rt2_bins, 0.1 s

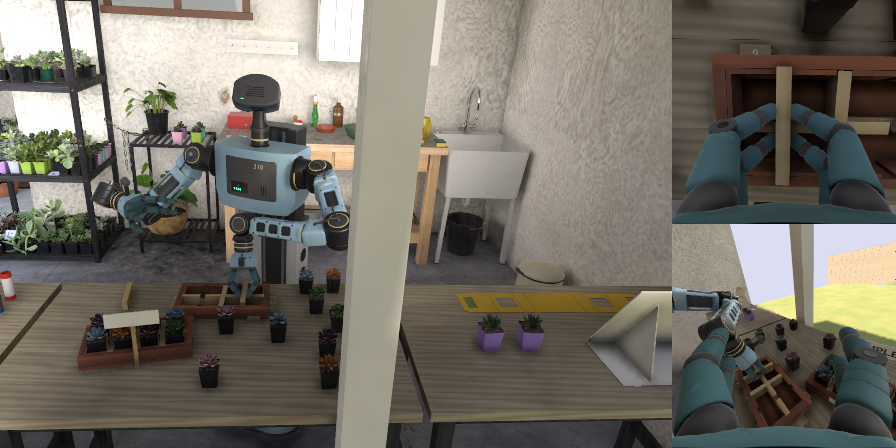R 480 -111 297, 16 98 -7, 98 -17 -12, 112, tips 19 -66 131, 19 66 131, -19 66 131, -19 -66 131. L 387 123 45, 27 14 -95, 43 -90 -1, 9, tips 19 12 130, 19 -13 130, -19 -13 129, -19 12 129. Base. Camera 1606 856 886, -87 -31 -39, -36 93 5

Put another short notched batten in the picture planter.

0 128 128 128 128 128 128 0 128 128 128 128 128 128 128 128 128 128 128 128 129 128 126 128 128 128 255 128 128 128 128 128 128 128 128 128 128 128 128 128 128 128
